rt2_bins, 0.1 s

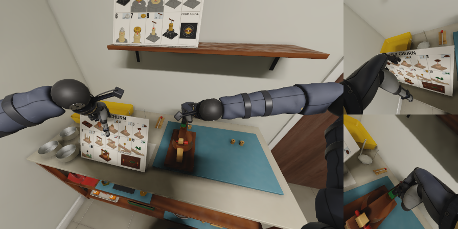R 549 -142 271, 25 4 -97, 95 15 26, 0, tips 21 44 81, 17 49 125, 6 43 74, -10 40 66, -23 39 60. L 518 201 317, 0 -1 -100, -96 -26 0, 96, tips 15 13 123, 24 -106 124, 6 -106 125, -10 -40 66, -21 -39 59. Base. Camera 131 -12 648, 77 -12 -63, -15 -99 0

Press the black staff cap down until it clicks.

0 129 128 132 128 128 128 255 128 128 128 128 128 128 128 128 128 128 128 128 128 128 128 128 128 128 128 128 128 0 128 128 128 128 128 128 128 128 128 128 128 128 128 128 128 128 128 128
